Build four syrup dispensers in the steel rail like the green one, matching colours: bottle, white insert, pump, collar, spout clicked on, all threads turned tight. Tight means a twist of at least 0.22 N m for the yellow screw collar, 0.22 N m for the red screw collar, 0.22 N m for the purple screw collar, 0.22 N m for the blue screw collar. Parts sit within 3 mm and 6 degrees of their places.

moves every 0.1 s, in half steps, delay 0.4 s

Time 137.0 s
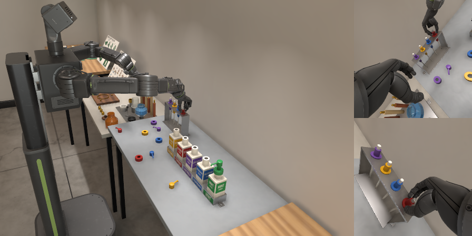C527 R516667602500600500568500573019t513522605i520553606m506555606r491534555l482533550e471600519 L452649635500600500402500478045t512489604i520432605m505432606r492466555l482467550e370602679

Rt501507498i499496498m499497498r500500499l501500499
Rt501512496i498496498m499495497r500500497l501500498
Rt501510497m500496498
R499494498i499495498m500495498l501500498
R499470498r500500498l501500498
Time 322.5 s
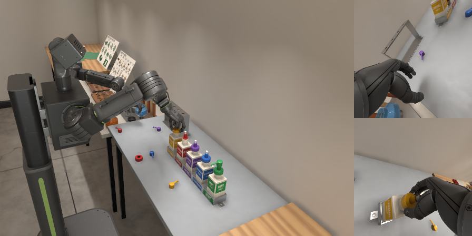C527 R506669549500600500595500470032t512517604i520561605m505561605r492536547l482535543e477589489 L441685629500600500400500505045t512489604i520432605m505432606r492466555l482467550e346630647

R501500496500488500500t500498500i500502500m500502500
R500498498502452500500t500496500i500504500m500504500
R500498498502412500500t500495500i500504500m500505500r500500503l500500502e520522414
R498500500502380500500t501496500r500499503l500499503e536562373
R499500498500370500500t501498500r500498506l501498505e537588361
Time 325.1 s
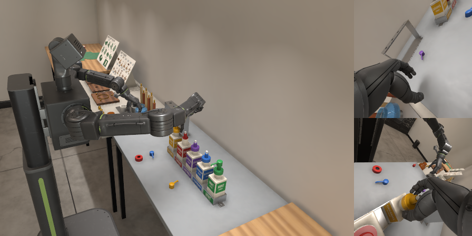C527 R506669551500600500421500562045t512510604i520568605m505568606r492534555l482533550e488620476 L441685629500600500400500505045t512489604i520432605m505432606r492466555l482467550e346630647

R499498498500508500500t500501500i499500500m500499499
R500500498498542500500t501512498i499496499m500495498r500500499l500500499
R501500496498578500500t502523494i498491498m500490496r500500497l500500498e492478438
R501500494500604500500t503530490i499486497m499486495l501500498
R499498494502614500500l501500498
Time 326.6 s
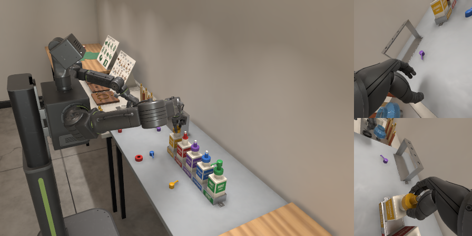C527 R506669550499600499551501586029t503519603i521560605m506562605r492534550l482534545e482603460 L441685629500600500400500505045t512489604i520432605m505432606r492466555l482467550e346630647

hold
Ri496482495m500493498r500501499l500501499
R496498501500504500500
R496500499500520500500
R496500499500538502500
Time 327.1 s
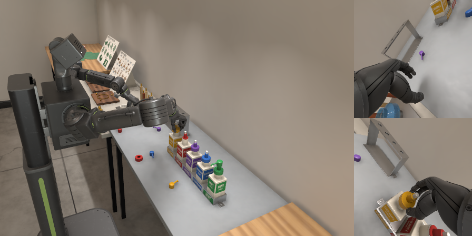C527 R507669550500600500574500567024t509521603i522561605m505554604r491535548l482535543e482603461 L442685628500600500400500505045t512489604i520432605m505432606r492466555l482467550e346630647

R496500501500538500500t511527489i498477493m500494498
Ri498476493m500497500
Rt511525491i498477493m500494498
hold
hold
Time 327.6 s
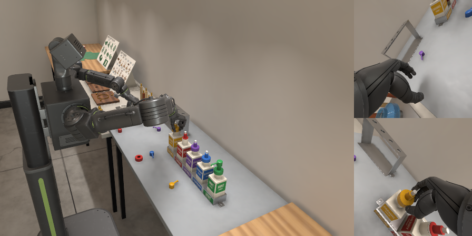C527 R507669549500600500582500558018t512524603i519561605m504548602r491536547l482535542e483602463 L442685628500600500400500505045t512489604i520432605m505432606r492466555l482467550e346630647

R495500505500502502500t511521493i497482495m500498499
Rt504508498i499493499m500500499
Rt500499500i500501500m500501500
Rt500499500i500501500m500502501
Rt501498500i500501500m500503501
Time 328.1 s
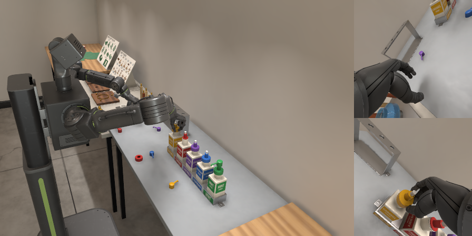C527 R507669549501600500586499552016t510524604i521560606m504544601r491536547l482535542e483602464 L442685628500600500400500505045t512489604i520432605m505432606r492466555l482467550e346630647

Rt501498500i500502500m500504501
Rt502495500i500505500m500509502r500500501l500500501
R497500505500498500500t503488500i499510499m501523503r500499503l500499503
Rt504486501i499508500m501529504r500497504l501497504
R498498501500500500500t502491501i499503500m502526502r500499505l500499503
R499498498500500500500t501498500i500498500m501508501l501498503
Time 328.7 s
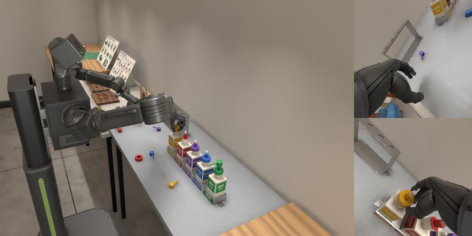C527 R507669549500600500586500551022t510520604i521564606m504545601r491536547l482535543e483602465 L441685628500600500400500505045t512489604i520432605m505432606r492466555l482467550e346630647

Rt500502500i500496500m500497501r500500502
Rr500500502l501499502
Ri500499500m500495500
Rr500500502l500500501
R499500498500494500500r500500502l500500501
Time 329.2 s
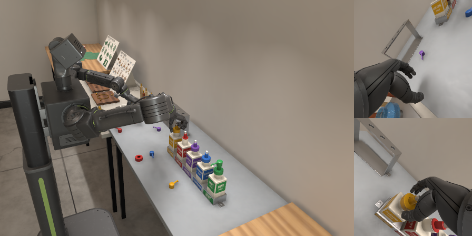C527 R507669550500600500586500552049t513509604i520569605m505573605r492534552l482533547e483602465 L441685629500600500400500505045t512489604i520432605m505432606r492466555l482467550e346630647

R499500498500468500500l500500501
R499500498500438500500
R500498500500414500500e496514464
R500498500502412500500l500500501
R500496500502436499500
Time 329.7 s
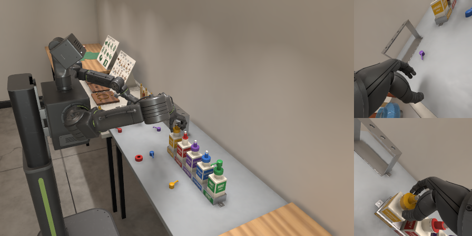C527 R507669550500600499583500556045t513510604i520568606m505568605r492534555l482532549e483602464 L441685629500600500400500505045t512489604i520432605m505432606r492466555l482467550e346630647

hold
R500496498502488500500
R499498498
hold
hold
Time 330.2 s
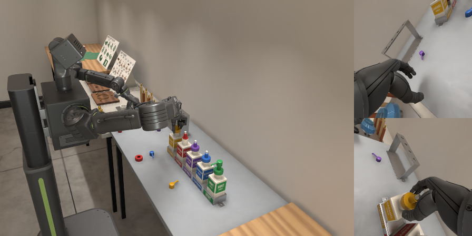C527 R507669550500600500545500589045t513510604i520568606m505568605r492534555l482532550e482605458 L441685629500600500400500505045t512489604i520432605m505432606r492466555l482467550e346630647

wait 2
R496500501
Rt500503500i500497500m500497500
R496500501t500505500i500495500m500495500
R496498499500502500500m500495500
Rt500504500i500494500m500495500
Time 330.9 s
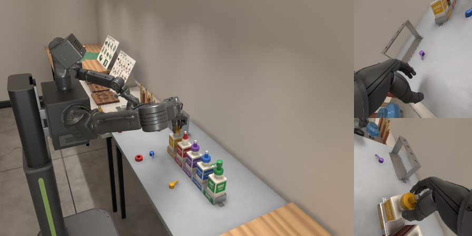C527 R507669550500600500544500590045t513510604i520568606m505568605r492534555l482532550e482606458 L441685629500600500400500505045t512489604i520432605m505432606r492466555l482467550e346630647

Rt500499500i500494500m500495500
Ri500494500m500495500
R498500500500506498500t500507499i500497499m500497499
R499500498500532498500t502523495i499492498m500493498r500500498l501501498
R499500496498558500500t503536488i498487496m499488495
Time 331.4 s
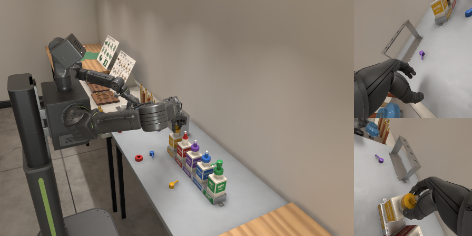C527 R506669550500600500545500590035t513514605i520562606m505562605r492534555l482532550e482605458 L441685629500600500400500505045t512489604i520432605m505432606r492466555l482467550e346630647

R499498496500578500500t504535487i498484495m499485494r500500497e500474535
R499498498500582500500t506535487i497481495m499481493l501500498
R499498498500560498500t510533487i497481494r500500498
R501498496500534498500t514533487m499480492r500500498l500500498
Rt519534487i496484495r500500498l500500498
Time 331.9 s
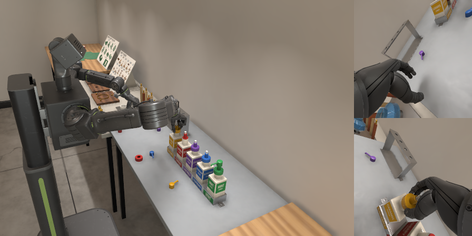C527 R506669550500600499566501575030t508518604i521560605m505562605r492534553l482533548e482603461 L441685629500600500400500505045t512489604i520432605m505432606r492466555l482467550e346630647

hold
Rt521535486r500500498l500500498
Rt517527492i497488497m499485495
Rt505510499i499495499m500495499r500501500l500501500
R499498498500504502500t498500499i501499499m500501500r500500501l500500501
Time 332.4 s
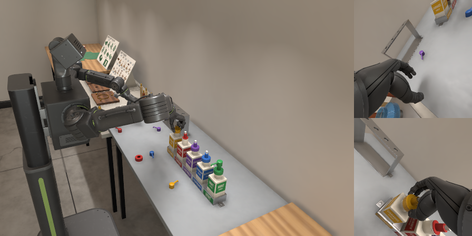C527 R506669551501600500583499555028t502518603i522558605m506561605r492534551l482533546e482601465 L441685629500600500400500505045t512489604i520432605m505432606r492466555l482467550e346630647

Rt498499499i500500499m500502500
Rt499498500i500501500m500503500
R499500498500500500500t500498500i500502500m500503500
R499496498t502495500i500505500m500505500r500500501l500500501
R496480499500498500500t506491501i499511500m500510500r500500502
R491462504500496500500t508490501i499515500m500510500r500500503l500500502
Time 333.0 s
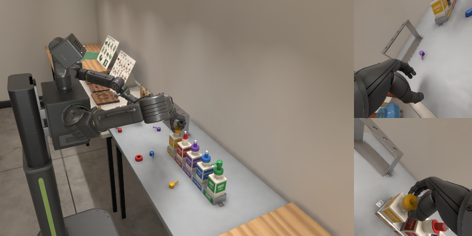C527 R506669550500600500584500554032t501516603i522560605m506563605r492534550l482533546e482601465 L441685629500600500400500505045t512489604i520432605m505432606r492466555l482467550e346630647

R473458520500486500500t508493501i498509500m500506500l500500502
R452468538500474500500t506497501i499503500m500501500r500500503l500500502
R435484550500464500500e498486533
R427496555500458500500t502501500l500500501e500488535
R427506548500456500500i499499500l501500502
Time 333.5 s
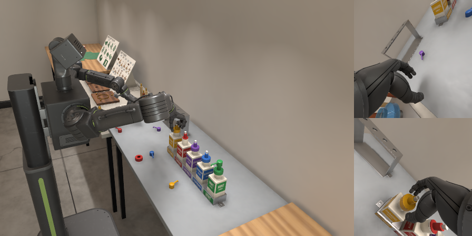C527 R506665551500600500583500555054t507507604i521573605m506573605r492534553l482533547e482599465 L441685629500600500400500505045t512489604i520432605m505432606r492466555l482467550e346630647

R427512538500454500500
R428516528502454500500t501500500
R432518519502454500500
R434520509501454502500
R438524500500454502500
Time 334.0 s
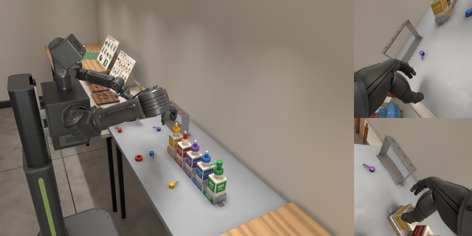C527 R492663561500600499565500576054t512506604i520573605m506573605r492534555l482533550e482597471 L441685629500600500400500505045t512489604i520432605m505432606r492466555l482467550e346630647

R443526489500454502500e504512493
R445528481500454500500e503512486
R448530469502456500500e503516478
R450532461502456500500e503518472
R454536450500456502500
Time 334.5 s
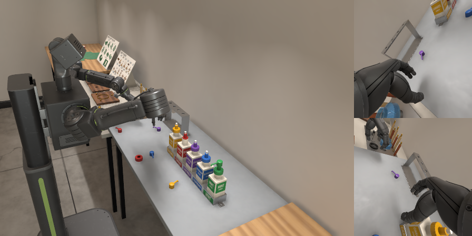C527 R478668565500600499536501593055t513506604i520573605m506573605r492534555l482533550e483600472 L441685629500600500400500505045t512489604i520432605m505432606r492466555l482467550e346630647

R456538442500454502500
R460542433500454502500
R463546423500454500500
R467554414500456500500e494552429
R468560410500456500500e492570422
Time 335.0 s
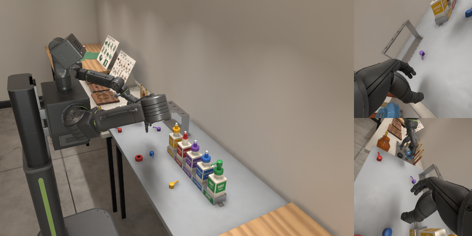C527 R467675558500600500503500600055t513506604i520573605m506573605r492534555l482533550e483604466 L441685629500600500400500505045t512489604i520432605m505432606r492466555l482467550e346630647

R475564422500464502500e491576432
R483562442498474500500e494558455
R491542467e496534481
R495522486
hold
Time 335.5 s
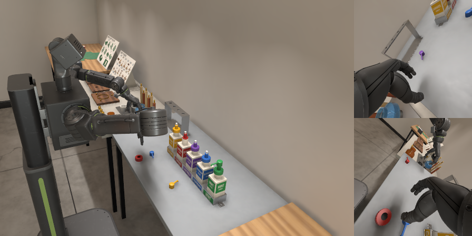C527 R460686541500600500470500595055t513506604i520573605m506573605r492534555l482533550e482615450 L441685629500600500400500505045t512489604i520432605m505432606r492466555l482467550e346630647

R498500500500500500500
hold
hold
R500516498
R501532496e502530499
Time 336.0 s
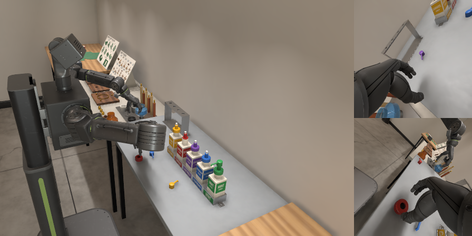C527 R458693535500600500462501593054t513506604i520573605m506573605r492534555l482533550e482620448 L441685629500600500400500505045t512489604i520432605m505432606r492466555l482467550e346630647

R501544496e502544499
R499546496t500504500i500497500m500497500e503540503
R499538498t500506500i500495500m500495500
R499528498i500495500
R499516498t500505500i500495500m500495500
R499508498500502500500t500504500i500495500m500495500
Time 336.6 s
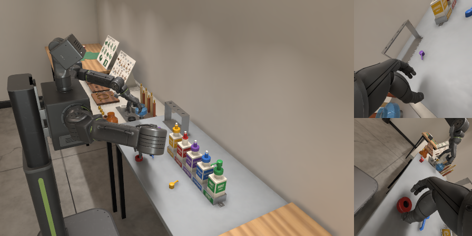C527 R459699535500600499462501593054t513506604i520572605m506573605r492534555l482533550e482625448 L441685629500600500400500505045t512489604i520432605m505432606r492466555l482467550e346631647

Rt500504500i500495500m500495500
R498498500500500500500t500504500i500495500m500495500
R498498500t500504500i500495500m500495500
Rt500499500i500495500m500494500
Rt500502500i500499500m500498499
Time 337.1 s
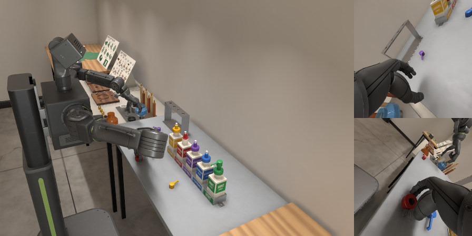C527 R459703535500600500463501593038t513514604i520564605m506565605r492534555l482533550e482627449 L441685629500600500400500505045t512489604i520432605m505432606r492466555l482467550e346630647

Rt500509498i500498499m499497498r500500499l500500498
Rt501517497i500496499m499496498r500500497
R500494498t501517497i499494499m500494498
R502468499i499493499m500492498l500500498
R509438498i499492498r500500498
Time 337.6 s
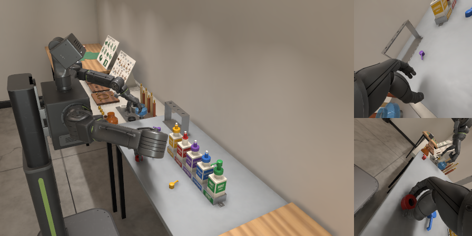C527 R459703535500600499462501593035t513514604i520561605m506561605r492534555l482533550e482627449 L441685629500600500400500505045t512489604i520432605m505432606r492466555l482467550e346630647

R523406497502502500500r500500498l501500498
R542388496502504500500r500500498l501500498
R563384494500506500500
R578388494500506500500i499493499r500500498l500500498
R588396492500508502500e485466484
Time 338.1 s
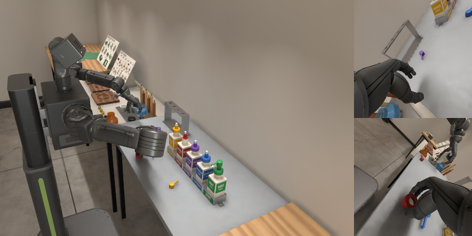C527 R460695535500600500462500593032t513516604i520561605m505562605r492534551l482533547e481623446 L441685629500600500400500505045t512489604i520432605m505432606r492466555l482467550e346630647

R596402492500508502500
R603410492500510500500r499501498l500501498
R609416491500510500500
R613424490500512498500
R618432489500512500500
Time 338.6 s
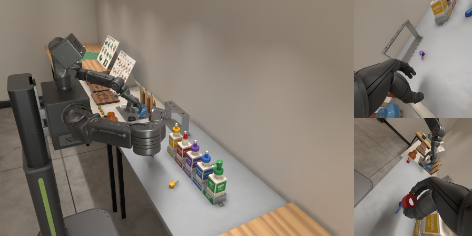C527 R477671534499600500467500595033t513516604i520561605m505561605r492533549l482533545e477616440 L441685629500600500400500505045t512489604i520432605m505432606r492466555l482467550e346630647

R622444490499512498500r500501500l500501499e514484534
R620458489499512498500e517484541
R598486493499510498500
R571510494
R538520495r500501499
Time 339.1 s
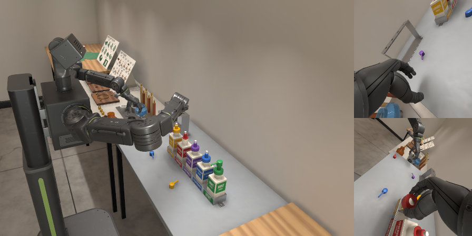C527 R502655532499600500475499597033t513516604i520561605m505561605r491534547l482535543e478613443 L441685629500600500400500505045t512489604i520432605m505432606r492466555l482467550e346630647

R517514496500502498500
Rt501513498i500494499m500494499
Rt500510498i500495499m500495499
hold
Ri499495499
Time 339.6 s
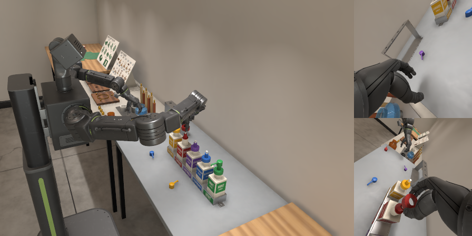C527 R516655531499600500479500598033t513516604i520561605m505561605r492536547l482535542e481613449 L442685629500600500400500505045t512489604i520432605m505432606r492466555l482467550e346630647

R497498497t501511498
R496500493
R496514493
R497528495
R499538498
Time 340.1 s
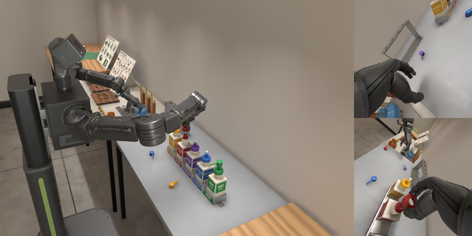C527 R517655531500600500480500598033t512516604i520561605m505562605r492536547l482535542e481613448 L441685629500600500400500505045t512489604i520432605m505432606r492466555l482467550e346630647

R498540500
R498536500
R496532499
R499526498
R499524498
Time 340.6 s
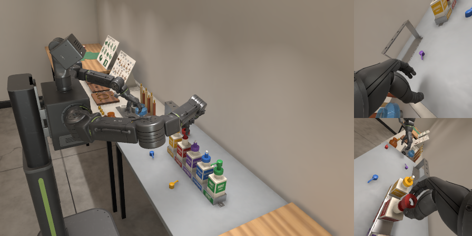C527 R516661530500600500480500598033t512516604i520561605m505562605r492536547l482535542e481615447 L441685629500600500400500505045t512489604i520432605m505432606r492466555l482467550e346630647

R500520498t502513498i499495499m500494499
Rt501514497i499494499m500493498
Rt500510498i500495499m500494498
Rt500509498i500494499m500493498
hold
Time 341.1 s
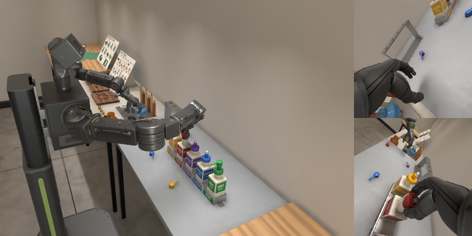C527 R516666530500600500480500598024t513522603i519558604m505559605r492536547l482535542e481618447 L441685629500600500400500505045t512489604i520432605m505432606r492466555l482467550e346630647

R498500500500508500500m500493498
R500502500498544500500t500509498i500495499e488482481
R500502498498586500500
R499502498498618500500
R496502499500628500500
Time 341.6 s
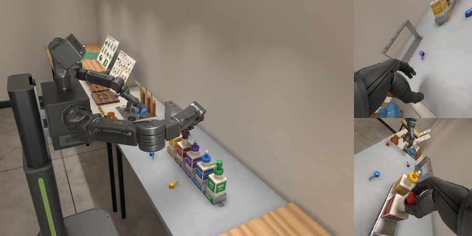C527 R516666530500600500481500598019t514524603i520555604m506557604r492536547l482535542e481618447 L441685629500600500400500505045t512489604i520432605m505432606r492466555l482467550e346630647

R498502500502630499500
R500502500502632499500
R500502498500636498500
R500502498500638498500t503509498i499496499m499492498
R500502498499638498500e526460597
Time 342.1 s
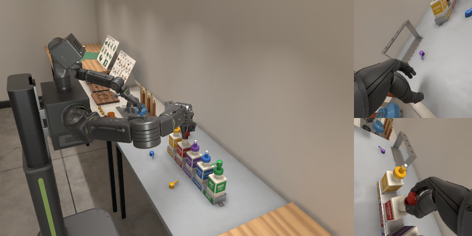C527 R516667530499600499554501584019t512525603i520554604m506557604r492536547l482535542e477610442 L441685629500600500400500505045t512489604i520432605m505432606r492466555l482467550e346630647

R499502498499636498500e518436623
R499504498498636500500e500412646
R497502495498632500500t502507498m500493498e483406656
R497502495498600500500t501502500i500499500m500497500e478428626
R499500496499558498500t500499500i500501500m500501500
